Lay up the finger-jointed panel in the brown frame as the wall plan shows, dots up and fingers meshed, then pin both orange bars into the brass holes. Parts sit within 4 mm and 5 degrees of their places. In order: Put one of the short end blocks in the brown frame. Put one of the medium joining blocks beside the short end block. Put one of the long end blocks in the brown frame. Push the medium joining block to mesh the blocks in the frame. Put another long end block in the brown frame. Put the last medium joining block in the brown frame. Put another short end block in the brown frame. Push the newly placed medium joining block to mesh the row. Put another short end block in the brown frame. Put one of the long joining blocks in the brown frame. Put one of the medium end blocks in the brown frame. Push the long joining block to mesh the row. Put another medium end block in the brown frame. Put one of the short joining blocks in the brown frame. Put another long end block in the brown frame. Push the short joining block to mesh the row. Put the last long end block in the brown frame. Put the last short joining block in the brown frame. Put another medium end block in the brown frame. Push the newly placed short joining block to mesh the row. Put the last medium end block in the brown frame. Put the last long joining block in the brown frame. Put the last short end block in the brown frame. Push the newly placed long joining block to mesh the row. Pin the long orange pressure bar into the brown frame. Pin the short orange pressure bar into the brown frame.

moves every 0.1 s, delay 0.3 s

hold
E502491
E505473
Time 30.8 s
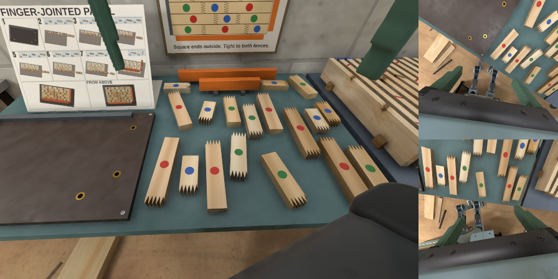C547 R555525300500600500592500540110e621488265 L462525293501600501592499540110e407495244 E477547

E508455
E508454
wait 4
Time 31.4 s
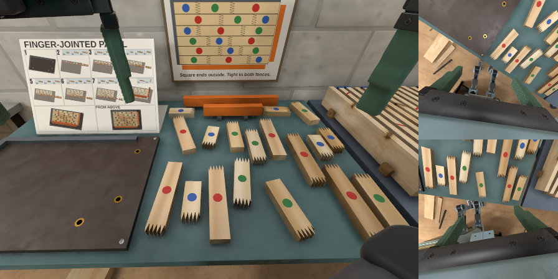C538 R557529297500600500593500537110e622491260 L463529293501600501593499537110e407498246 E479538

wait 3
B500500499
B500501493
B501503483
B501505472
B502506463
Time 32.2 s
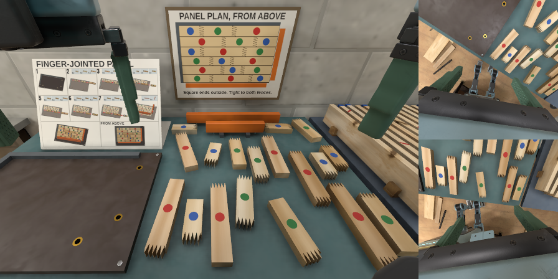C536 R557529296500600500593500536110e622492259 L464529293501600501593499536110e408499247 E479536

B502508455
B503509447
B503510439
B504511433
B504513428
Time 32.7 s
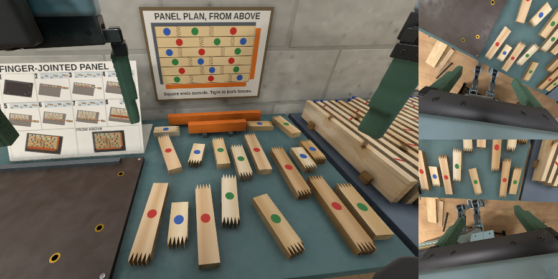C536 R557529296500600500593500536110e623492257 L464529293501600501593499536110e408499248 E479536

B504513424
B504513421
B504513419
B504513420
B505514420
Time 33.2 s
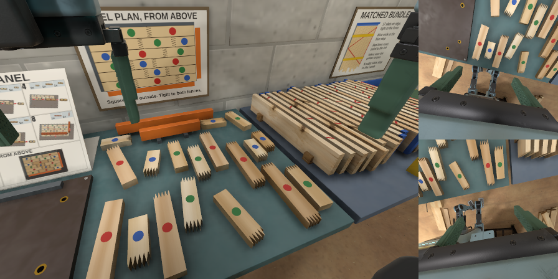C536 R557529296500600500593500536110e623492256 L464529293501600501593499536110e409499249 E479536

B505513424
B504512427
B503511433
B503511437
B503510444
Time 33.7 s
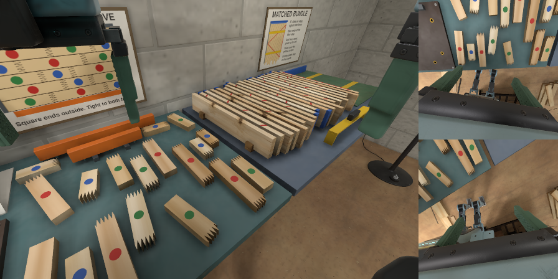C536 R557529296500600500593500536110e623492256 L464529293501600501593499536110e409499249 E479536

B502508453
B502506462
B502505471
B501503481
B500501491
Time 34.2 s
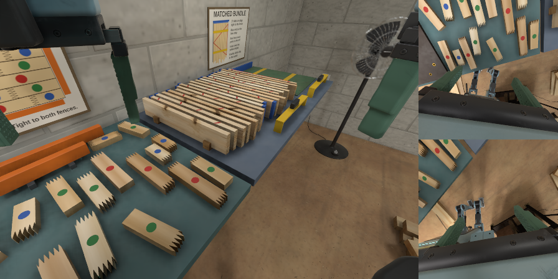C536 R557529296500600500593500536110e623492258 L464529293501600501593499536110e408499247 E479536

hold
hold
hold
hold
E503500
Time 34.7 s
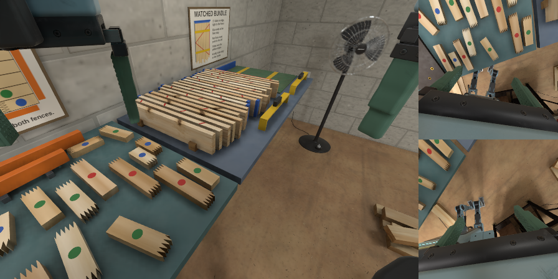C536 R557529296500600500593500536110e622492259 L464529293501600501593499536110e408499246 E479536

E519501
E546504
E578508
E609511
E633513
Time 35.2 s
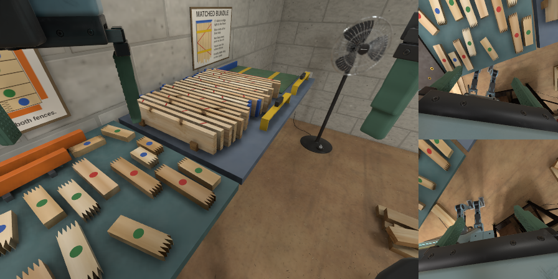C536 R560529294500600500595500533110e623492254 L466529294501600501595499533110e408499250 E481536

E649515
E655516
E651515
E636513
E613511
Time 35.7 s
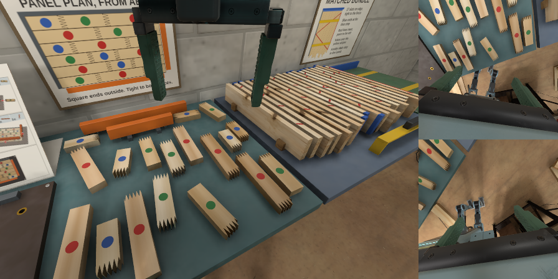C540 R587528246500600500595500470110e614491177 L512528302501600500595499470110e439497301 E518540

E582508
E547505
hold
hold
hold
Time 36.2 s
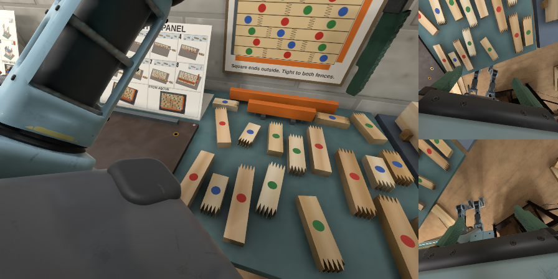C543 R580527192500600500558500419110e560489120 L553527281501600499558499419110e494496324 E555544

hold
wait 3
L500500499
L501500498498499500500
L502501496495497499500
L502501494493496498500
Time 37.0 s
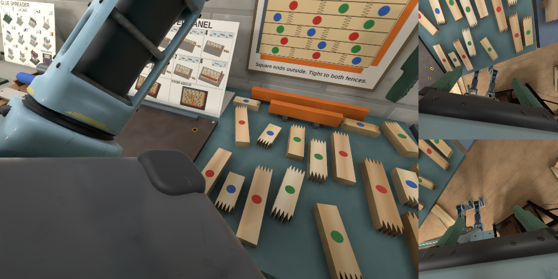C544 R578527188500600500555500416110e555489117 L555527279501600499554499416110e498496324 E557544

L503501491491495498500
L504500489489493499500
L504499487487492499500
L505498485485490499500
L504496483483489500500
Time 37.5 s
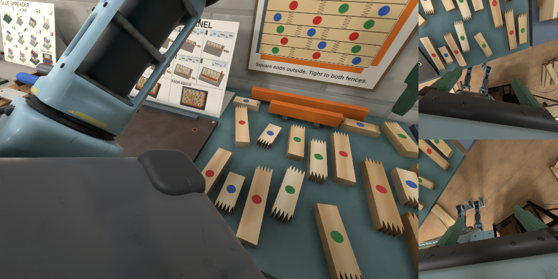C544 R578527188500600500555500416110e555489117 L557527275504599486561486422110e498499327 E557544

L504494480480488501500e495508510
L503491478478486502500
L502487476477485504500
L501483474475484507500
L500479473473484510500e495509510
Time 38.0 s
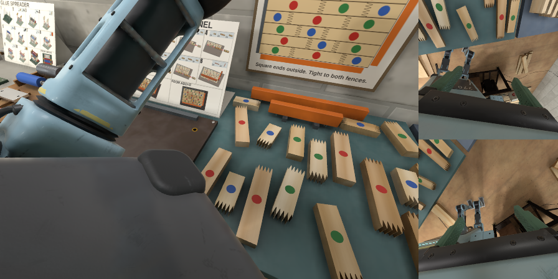C544 R578526188500600500555500416110e555489117 L559524265509589455576464446110e496503332 E557544

L499475474472483512500e494507509
L499471476470483515500e494508509
L500467478468483519500e495510509
L502464483468482522500e495510509
L504462489467483525500e493510510
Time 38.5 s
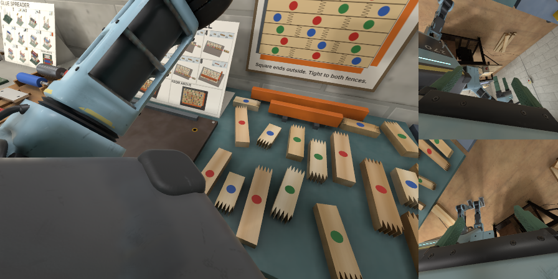C544 R578527188500600500555500416110e555489117 L559512251514559420594466492110e494508337 E557544

L506460495465483528500
L510460502464484530500
L513462509463485532500
L516465516463486535500
L519470523462487537500
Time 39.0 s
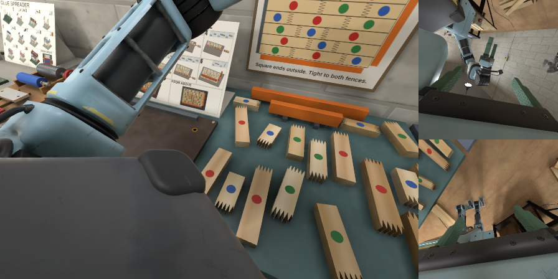C544 R578527188500600500555500416110e555489117 L562491246526511404593523528110e491513342 E557544

L522476529460488538500
L525485535459489539500
L526494538459490539500
L525504541459490539500
L523514542459490539500
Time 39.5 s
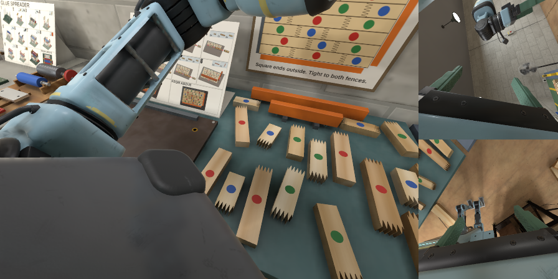C544 R578527188500600500555500416110e555489117 L572477260555473421546589502110e486519347 E557544

L521524543459490539500
L518534542459490539500e490509506
L513543540460489538500e489509506
L507550537461487537500e489510506
L500556533463486537500e490509505
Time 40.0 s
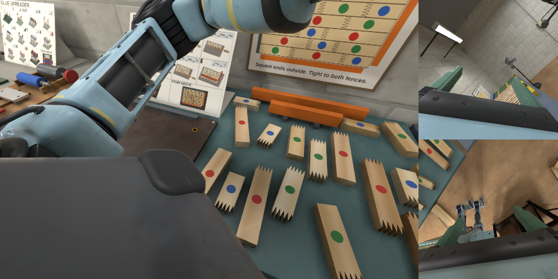C544 R578527188500600500555500416110e555489117 L584487282587479456485574434110e480525351 E557544

L493559528465485536500e488506505
L486560524467484535500e490507504
L480562520470483534500
L473560517473482533500
L467558514475481532500
